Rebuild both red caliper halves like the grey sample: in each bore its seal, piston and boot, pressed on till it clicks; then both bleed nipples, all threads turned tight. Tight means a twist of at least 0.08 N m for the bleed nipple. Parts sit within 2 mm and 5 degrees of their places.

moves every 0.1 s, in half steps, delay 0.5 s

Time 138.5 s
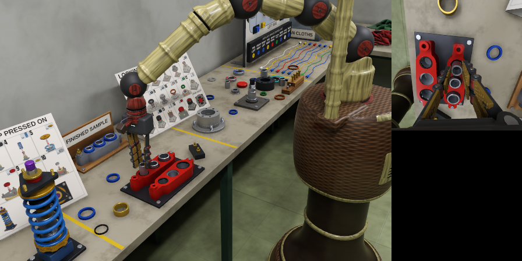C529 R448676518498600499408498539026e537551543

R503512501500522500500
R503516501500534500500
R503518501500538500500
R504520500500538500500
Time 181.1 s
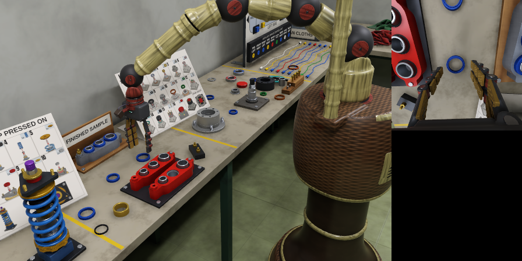C529 R440683560499600500418499558067e531558564

R506512499
R508540497
R508548497
R503530498
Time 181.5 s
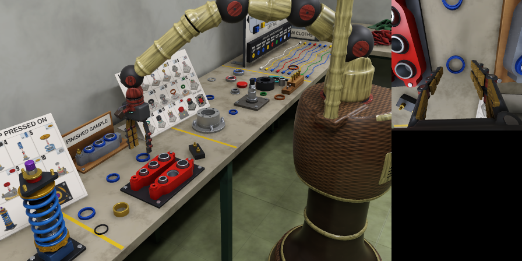C529 R440684560499600500418500558067e531558564

R502508499
hold
hold
hold
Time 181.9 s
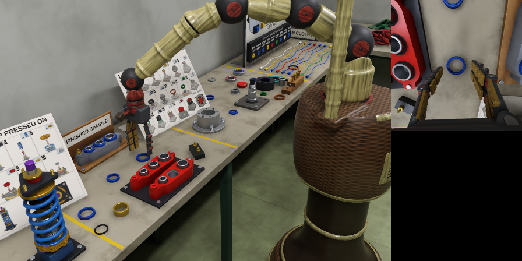C529 R441690559500600500418500558067e529562564

R503496501500500500478
hold
hold
hold
